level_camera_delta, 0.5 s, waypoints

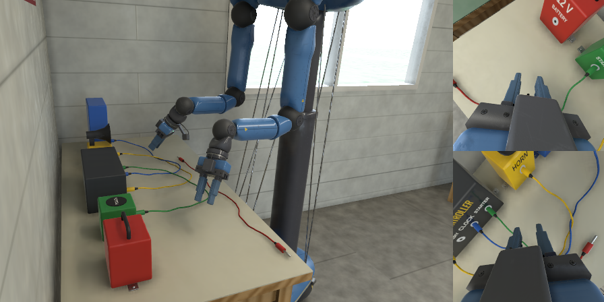R -283 486 1401, -58 81 8, 23 7 97, 32. L -41 486 934, -22 82 -53, -91 3 42, 32. Base. Camera 1405, 2 33 94, 100 -5 0

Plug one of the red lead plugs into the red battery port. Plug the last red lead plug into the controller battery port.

R583503568501557492500 L646504468506434501500 B500500500
